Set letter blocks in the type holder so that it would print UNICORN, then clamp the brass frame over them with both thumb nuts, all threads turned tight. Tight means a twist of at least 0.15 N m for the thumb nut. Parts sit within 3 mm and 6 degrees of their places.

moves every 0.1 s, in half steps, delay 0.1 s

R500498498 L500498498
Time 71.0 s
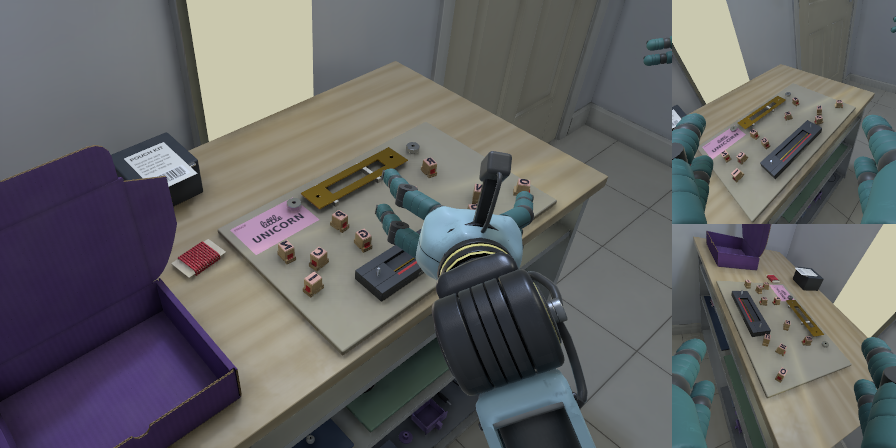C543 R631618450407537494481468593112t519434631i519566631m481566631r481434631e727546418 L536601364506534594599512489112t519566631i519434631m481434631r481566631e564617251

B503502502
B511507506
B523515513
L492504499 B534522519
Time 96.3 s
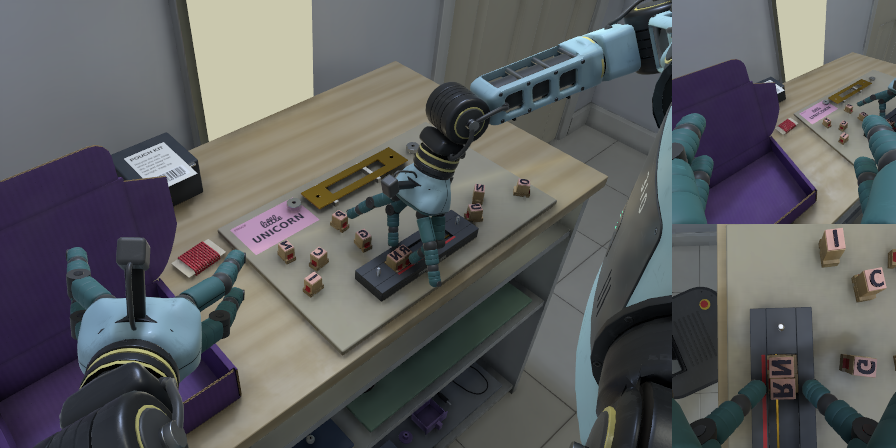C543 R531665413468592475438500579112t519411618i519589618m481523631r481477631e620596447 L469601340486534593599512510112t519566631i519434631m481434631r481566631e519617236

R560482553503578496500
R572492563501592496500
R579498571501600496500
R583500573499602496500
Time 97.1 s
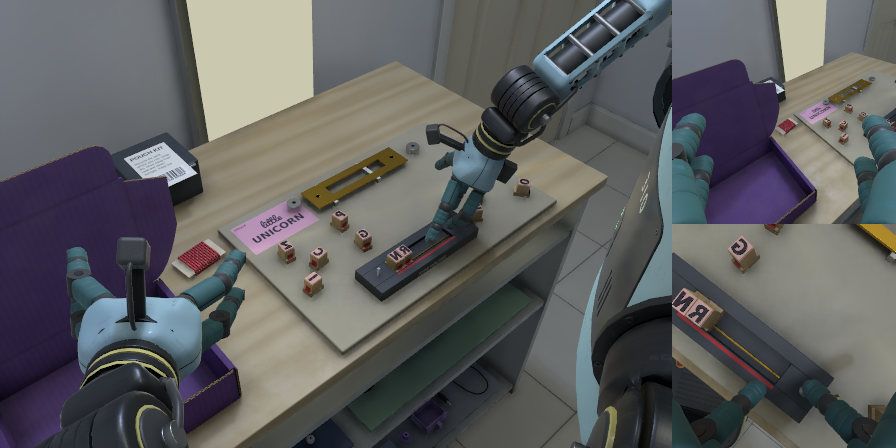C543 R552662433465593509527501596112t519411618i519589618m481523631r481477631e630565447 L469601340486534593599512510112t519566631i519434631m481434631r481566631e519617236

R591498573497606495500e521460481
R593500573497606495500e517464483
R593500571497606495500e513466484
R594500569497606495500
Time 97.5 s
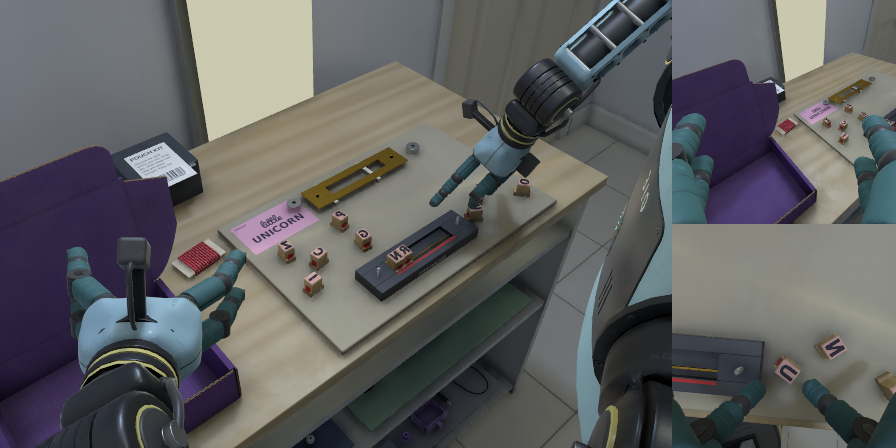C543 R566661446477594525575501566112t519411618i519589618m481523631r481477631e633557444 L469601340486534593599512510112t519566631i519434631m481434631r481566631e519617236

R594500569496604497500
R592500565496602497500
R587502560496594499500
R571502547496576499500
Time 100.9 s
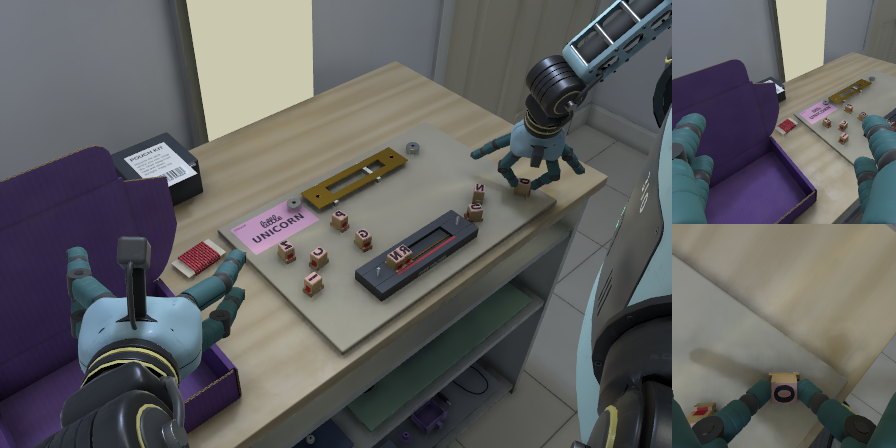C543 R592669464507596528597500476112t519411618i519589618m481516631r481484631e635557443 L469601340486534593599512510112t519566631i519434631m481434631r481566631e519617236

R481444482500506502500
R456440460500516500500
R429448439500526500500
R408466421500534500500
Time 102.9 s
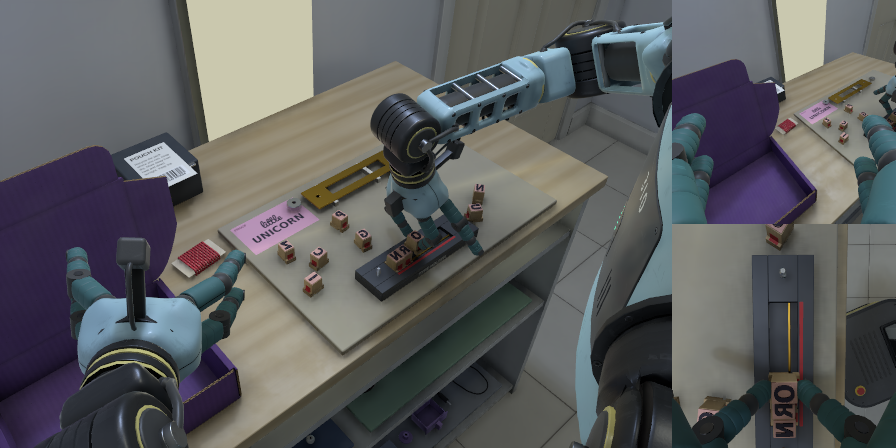C543 R541663421523596519564500423112t519411618i519589618m481516631r481484631e597605445 L469601340486534593599512510112t519566631i519434631m481434631r481566631e519617236

hold
R500500498
R498502498498500500500
R497506495
R497508495
R498512498
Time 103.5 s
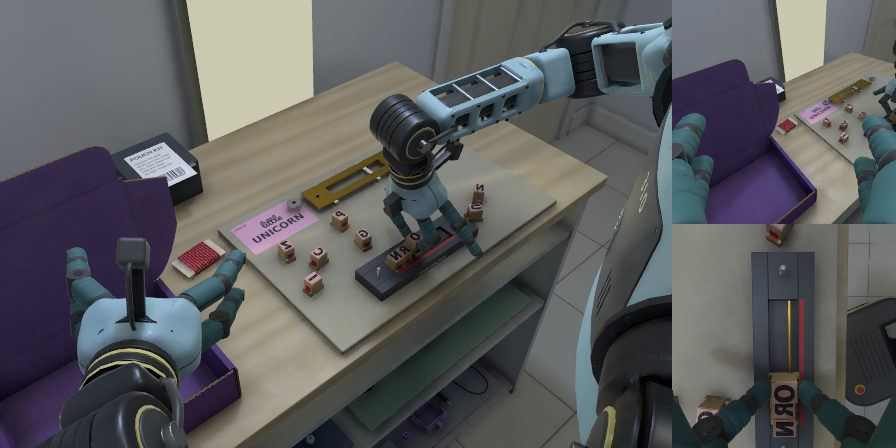C543 R541664421522596518564499423112t519411618i519589618m481516631r481484631e597605445 L469601340486534593599512510112t519566631i519434631m481434631r481566631e519617236

R500512498
R500514498
R500514498
R500512498
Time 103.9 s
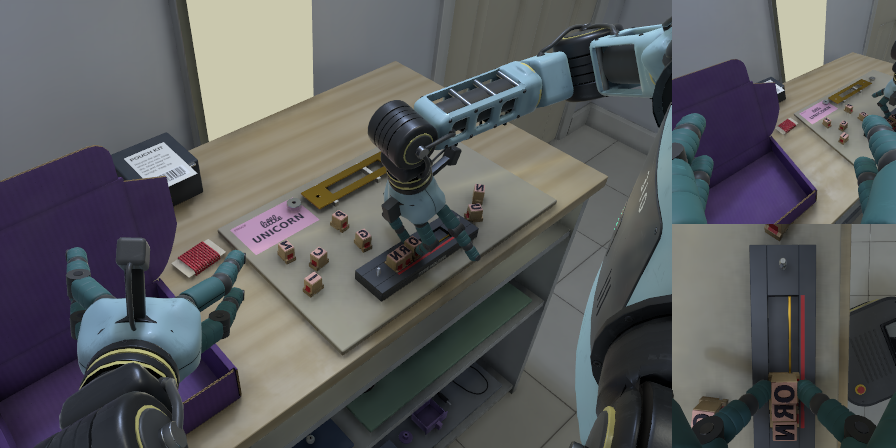C543 R541666421522596518564499423112t519411618i519589618m481516631r481484631e597606445 L469601340486534593599512510112t519566631i519434631m481434631r481566631e519617236

R500510498
hold
hold
hold
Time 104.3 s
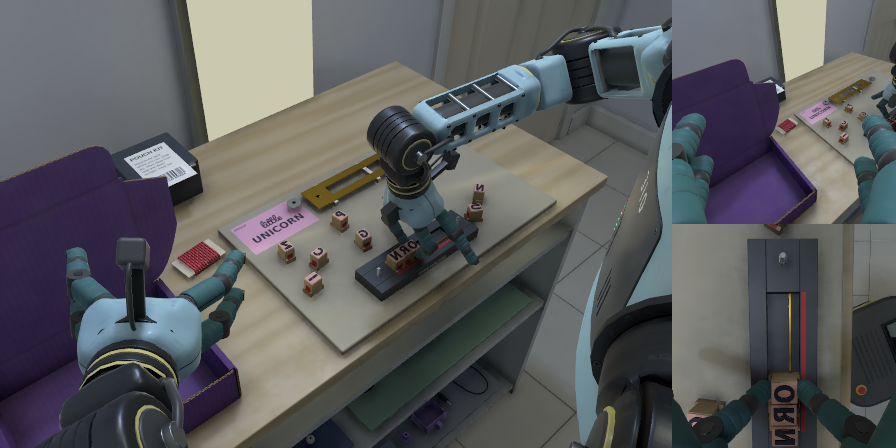C543 R540667421522596518564499423112t519411618i519589618m481516631r481484631e596607444 L469601340486534593599512510112t519566631i519434631m481434631r481566631e519617236

R502500500m500506500r500494500
Rm500508500r500492500
Rm500507499r500493499
Rm500507500r500493500
Rm500502500r500498500
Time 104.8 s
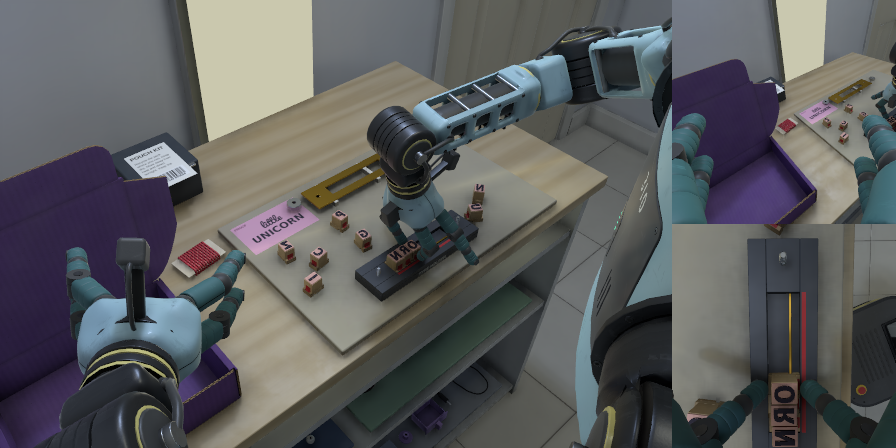C543 R540667421522596518564499423112t519411618i519589618m481523631r481477630e596607444 L469601340486534593599512510112t519566631i519434631m481434631r481566631e519617236

Rm500499501r500500501
Rr500502501
hold
Rm500499500r500501500
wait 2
R502490498
R500480498
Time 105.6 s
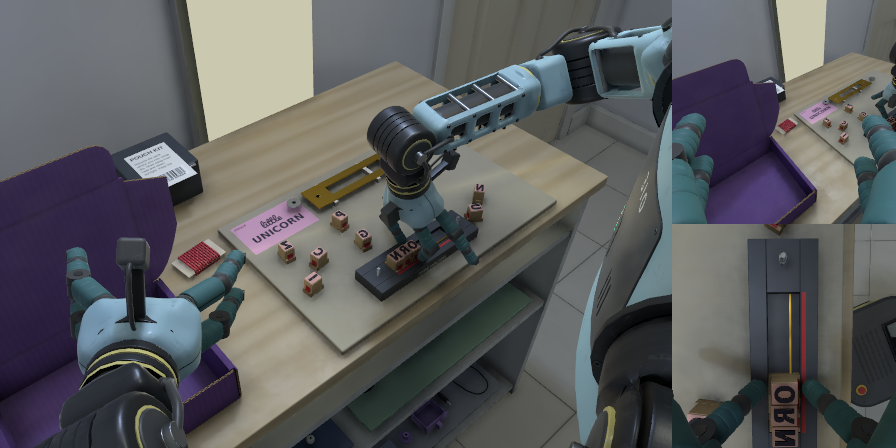C543 R540667421522596518564499423112t519411618i519589618m481522631r481477631e596607444 L469601340486534593599512510112t519566631i519434631m481434631r481566631e519617236

R496470499500496500500
R490466500500486500500
R473472501502466498500
R455482502502444498500
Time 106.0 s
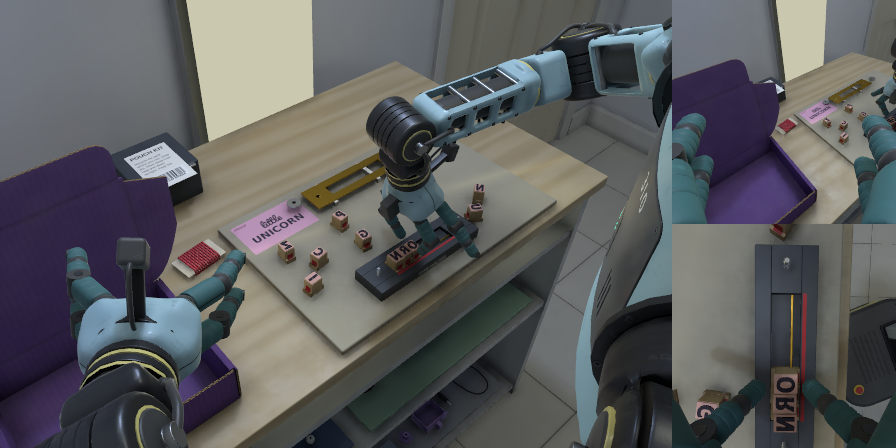C543 R539663421522596519567499426112t519411618i519589618m481522631r481477631e596606445 L469601340486534593599512510112t519566631i519434631m481434631r481566631e519617236

R439492502505424497500
R427496501507410497500
R421496500509402497500
R419496500508400499500
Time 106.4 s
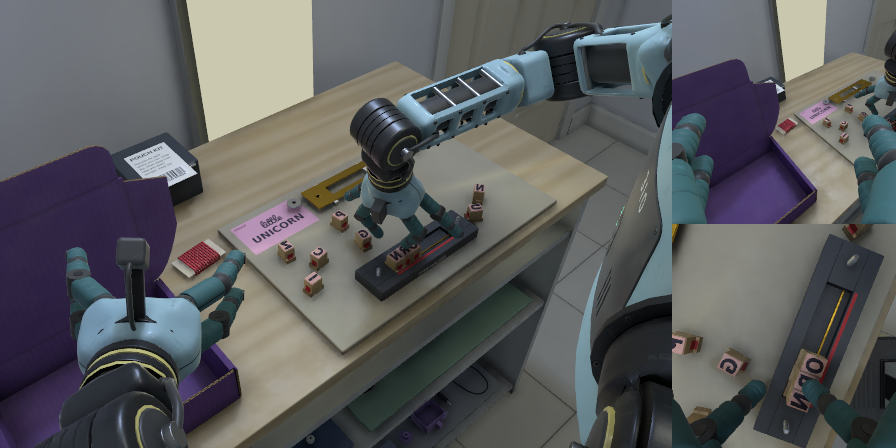C543 R528662421512595530594499465112t519411618i519589618m481522631r481477631e587605443 L469601340486534593599512510112t519566631i519434631m481434631r481566631e519617236

R417496498508398501500
R417498496508398503500
R418498494510398504500
R420498492509398506500
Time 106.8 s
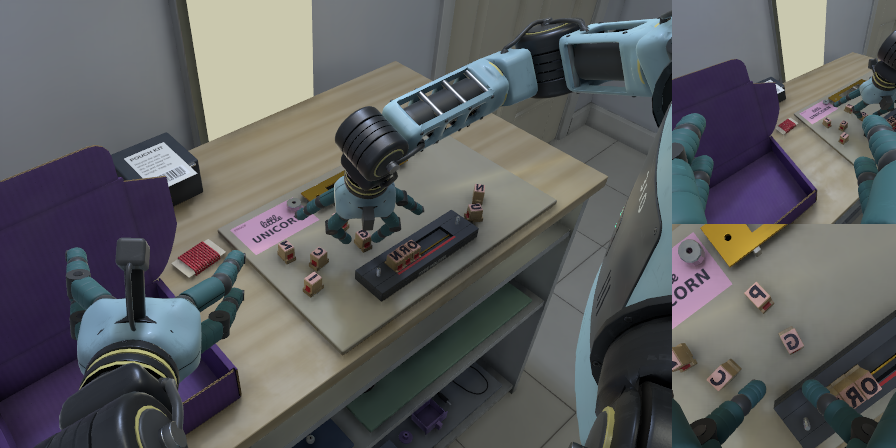C543 R516661421496594535599499513112t519411618i519589618m481522631r481477631e582603443 L469601340486534593599512510112t519566631i519434631m481434631r481566631e519617236

R424498493507402505500
R428500492505408507500
R442502494503426505500
R460502495503446505500
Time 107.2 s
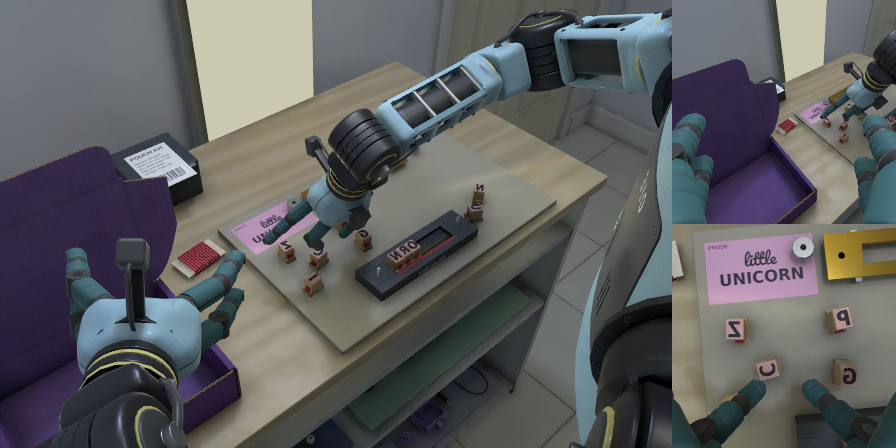C543 R503661420476592531579499562112t519411618i519589618m481522631r481477631e580601443 L469601340486534593599512510112t519566631i519434631m481434631r481566631e519617236

R478502498501468504500
hold
R498500500
hold
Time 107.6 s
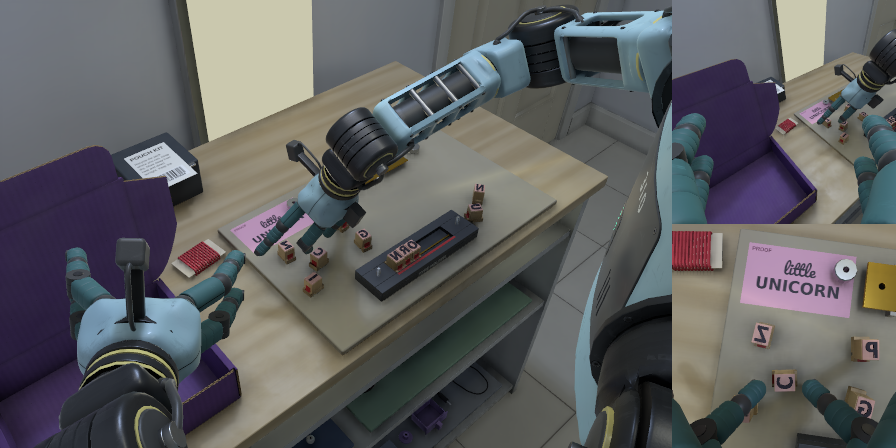C543 R498662419469591527566500575112t519411618i519589618m481522631r481477631e580600444 L469601340486534593599512510112t519566631i519434631m481434631r481566631e519617236

hold
R504508501
R504518501
R504530501502498500500
R504536501
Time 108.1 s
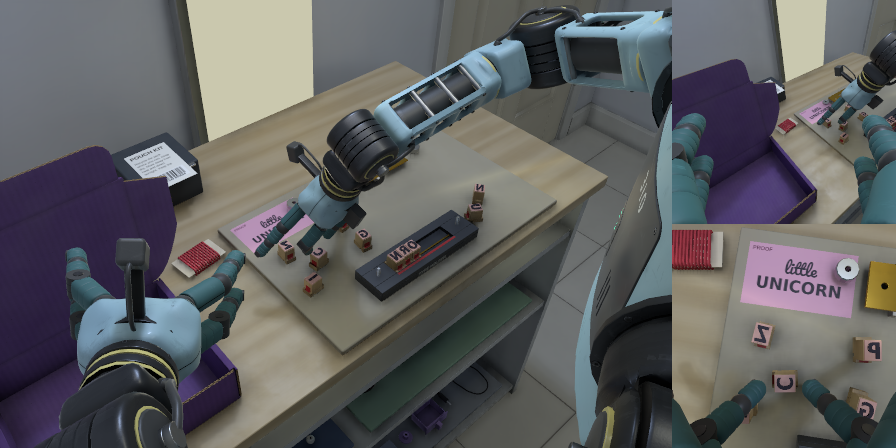C543 R499663419469591527566500575112t519411618i519589618m481522631r481477631e580600444 L469601340486534593599512510112t519566631i519434631m481434631r481566631e519617236

R504536499
R504528499
R502518498
hold
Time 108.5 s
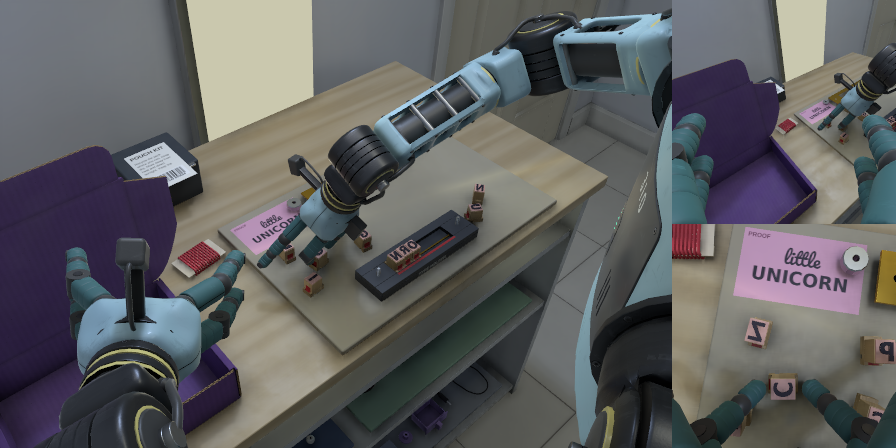C543 R499669419469591527565499576112t519411618i519589618m481522631r481477631e580602443 L469601340486534593599512510112t519566631i519434631m481434631r481566631e519617236

hold
hold
hold
Rm500491500r500507501
Rm500488497r500512497
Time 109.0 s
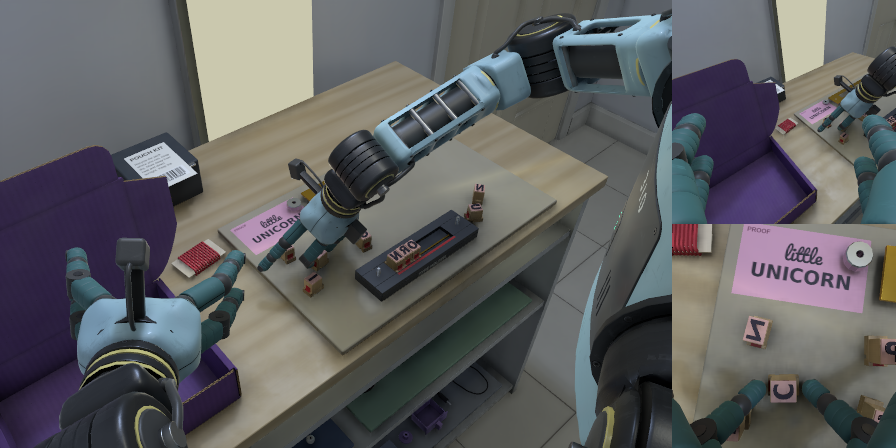C543 R499670419469591527565500576112t519411618i519589618m481522631r481478631e580602443 L469601340486534593599512510112t519566631i519434631m481434631r481566631e519617236

Rm500487497r500512497
Rm500487495r500514495
Rm500486495r500514495
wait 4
R502488500
R502476500
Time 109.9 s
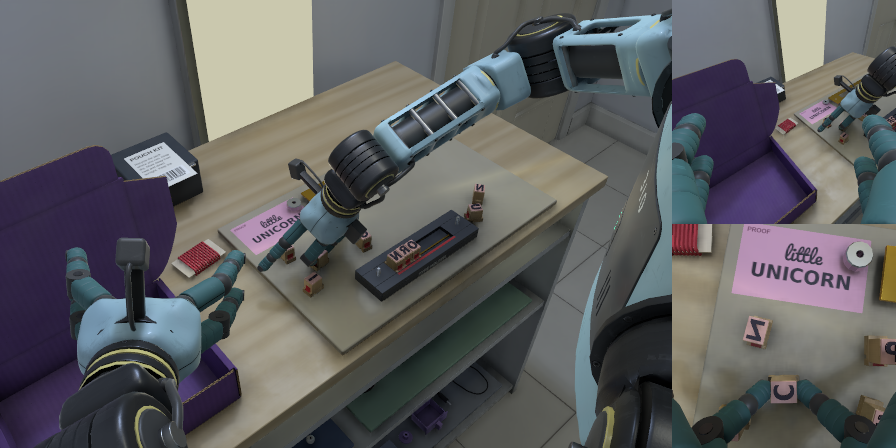C543 R499670419469591527565500576112t519411618i519589618m481516631r481484631e580602443 L469601340486534593599512510112t519566631i519434631m481434631r481566631e519617236

R502456500
R502442500
R506442501500496500500
R514450500500488500500
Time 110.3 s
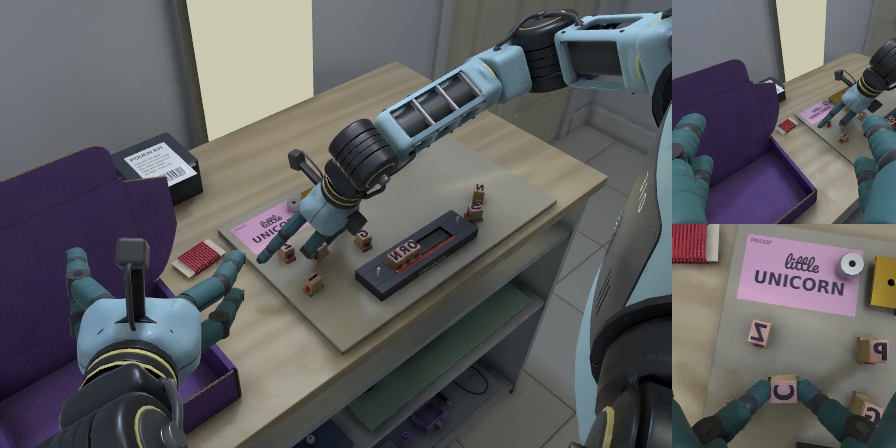C543 R499664419468591527565500576112t519411618i519589618m481516631r481484631e580600444 L469601340486534593599512510112t519566631i519434631m481434631r481566631e519617236

R534468502500466500500
R556482504500444500500
R579494503498420500500
R593498502498406500500
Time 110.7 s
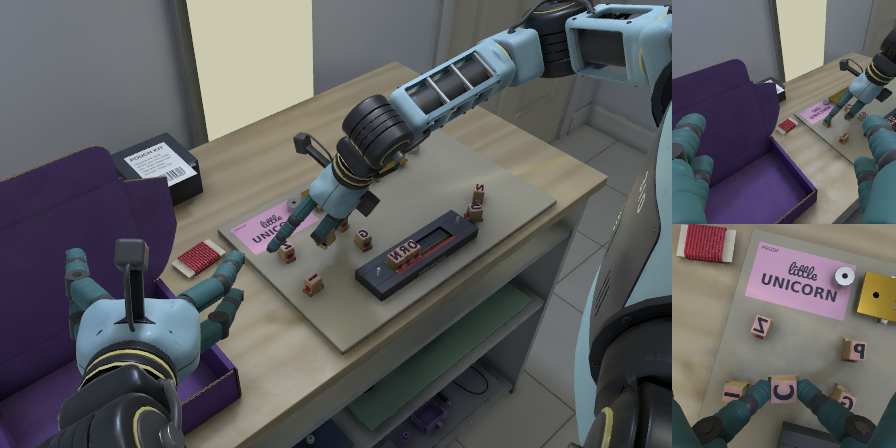C543 R503658419465591523553500585112t519411618i519589618m481516631r481484631e586596447 L468601340486534593599512510112t519566631i519434631m481434631r481566631e519617236

R601500501498398500500
R605500502500394502500
R607500502500394502500
R607500502500394502500
